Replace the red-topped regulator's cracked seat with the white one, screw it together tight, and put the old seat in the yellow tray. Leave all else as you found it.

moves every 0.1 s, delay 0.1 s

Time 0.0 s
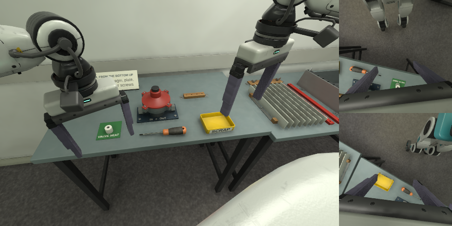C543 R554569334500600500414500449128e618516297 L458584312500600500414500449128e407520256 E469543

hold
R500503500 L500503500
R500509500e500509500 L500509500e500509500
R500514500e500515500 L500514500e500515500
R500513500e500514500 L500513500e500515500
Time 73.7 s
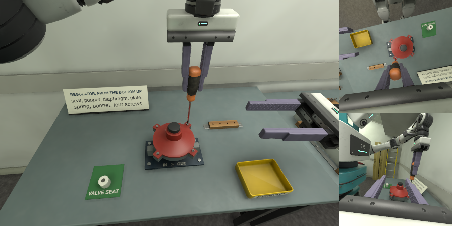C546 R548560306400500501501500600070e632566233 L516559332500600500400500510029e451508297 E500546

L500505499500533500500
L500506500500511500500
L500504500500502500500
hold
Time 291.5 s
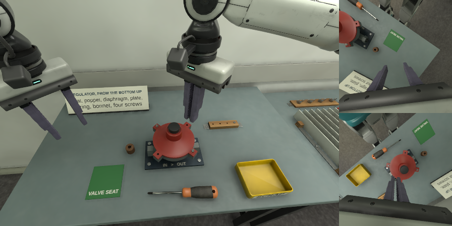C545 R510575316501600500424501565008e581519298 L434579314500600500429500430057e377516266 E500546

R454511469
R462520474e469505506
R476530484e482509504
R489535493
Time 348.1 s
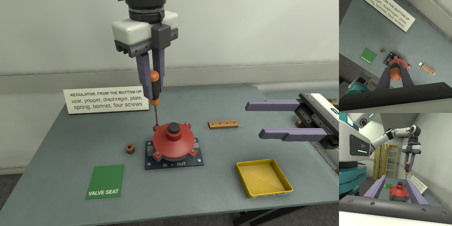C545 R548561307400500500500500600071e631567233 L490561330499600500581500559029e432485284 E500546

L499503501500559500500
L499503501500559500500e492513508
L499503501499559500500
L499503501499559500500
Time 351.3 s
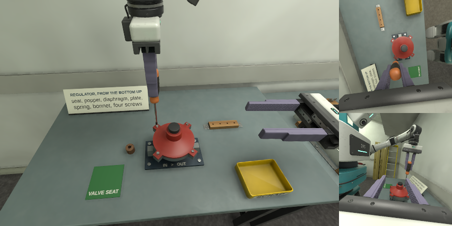C546 R548561306400500500500500600071e631567233 L490560331500600500516500401029e426497292 E500546

L500500499500442500500
L499499500500442500500e503487492
L499500499500442500500
L500500498501442500500
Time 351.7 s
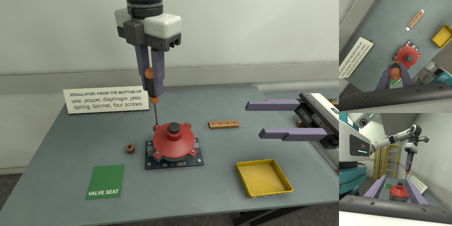C545 R548560306400500500500500600071e631567233 L490560330500600500591500460029e428491288 E500546

L501500499501443500500
L500499499500443500500e508486490
L500499499499442500500
L501499499500442500500
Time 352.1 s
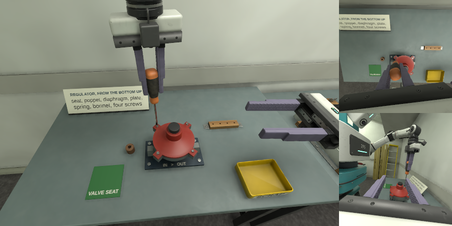C545 R548560306400500500500500600071e631567233 L490559330500600500590500544029e431485284 E500546

L501501499500442500500
L501502500500446500500
L501504500500467500500e509492494
L500506500500488500500
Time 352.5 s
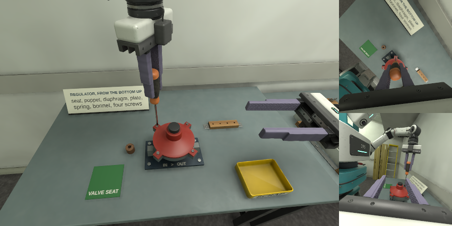C545 R548560306400500500500500600071e631567233 L491560330500600500540500592029e434481281 E500546

L500505500
L500503500
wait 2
L500503500500525500500
L499503500500550500500
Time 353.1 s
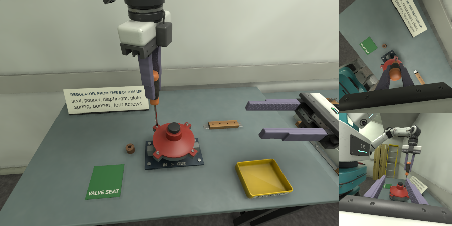C545 R548560307400500500500500600071e631567233 L490561330500600500535500594029e435481281 E500546

L499503501499558500500
L499503501499559500500
L499503501500559500500e490513510
L499503501499559499500
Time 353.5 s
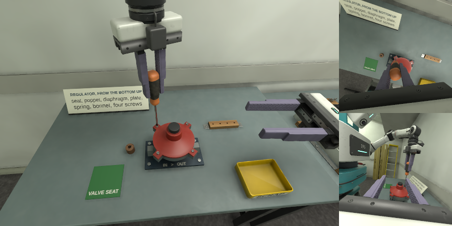C545 R548560307400500500500500600071e631567233 L490561330499600500592501540029e431486285 E500546

L499503501499559499500
L499503501499559500500
L500503501500560500500e495513507
L500503501500560500500
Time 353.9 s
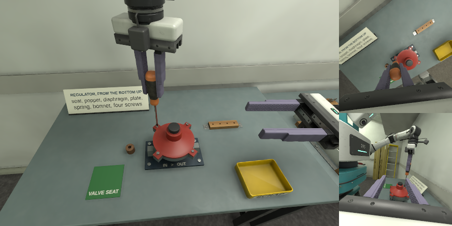C545 R548561307400500500500500600071e631567233 L490562330500600500589501455029e428492289 E500546

L500503501499559500500
L500503502499559500500
L500503501499559500500e496512506
L500503501500559500500
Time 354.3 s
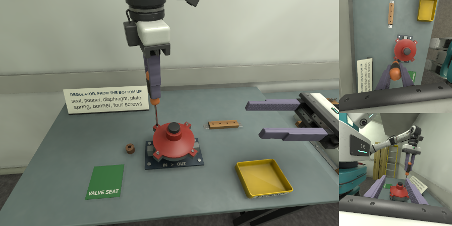C545 R548560307400500500500500600071e631567233 L491561331499600500521500402029e426497292 E500546

L500503500500559500500
L500503501500559500500
L500503500500559500500e498510504
L500503500500559500500
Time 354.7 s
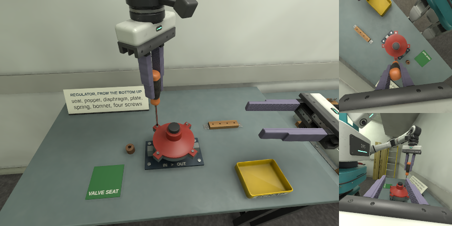C545 R548561307400500500500500600071e631567233 L491561330500600500438500421029e425502294 E500546

L500503500500559500500
L500503500499559500500
L500503500499559500500e500509504
L500502500500555500500
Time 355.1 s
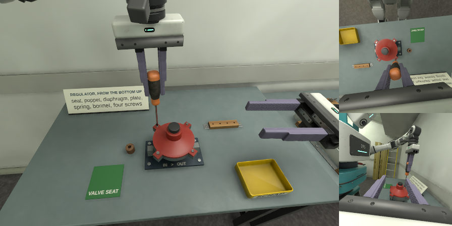C545 R548560307400500500500500600071e631567233 L491561330500600500400500498029e425506296 E500546

L500499500500535500500
L499495500500509499500
L500494501500478499500
L500497501500454500500
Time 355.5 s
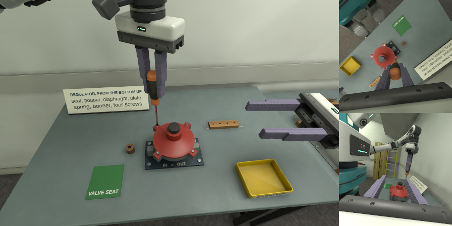C546 R548560306400500500500500600071e631567233 L491561330500600500411500546029e425507296 E500546

L500499501500445500500e501490496
L499500501500443500500
L499499501500442500500
L499500501500442500500
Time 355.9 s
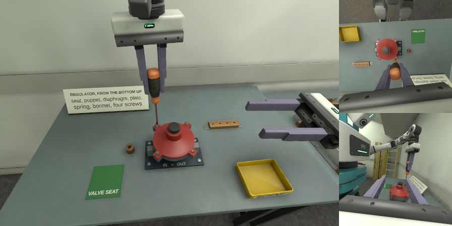C546 R548560307400500500500500600071e631567233 L491560330500600500404500471029e425504295 E500546

L500500500500442500500e501488495
L500500500500442500500
L499499500500442500500
L498500500500442500500
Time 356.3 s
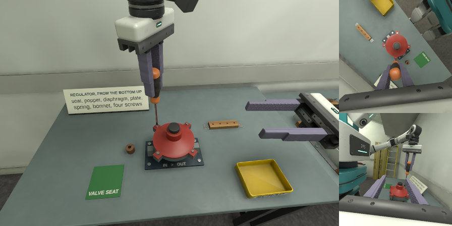C545 R548561307400500500500500600071e631567233 L491560331500600500461500408029e426500293 E500546

L499500500500442500500e501488493
L499500499500442500500
L500499499501442500500
L500499499501442500500
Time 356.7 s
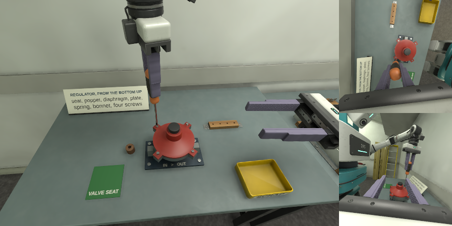C545 R548561306400500500500500600071e631567233 L490560331500600500547500412029e427495291 E500546

L499500499500442500500e505486491
L499500499500442500500
L500499499500442500500
L501499499500442500500
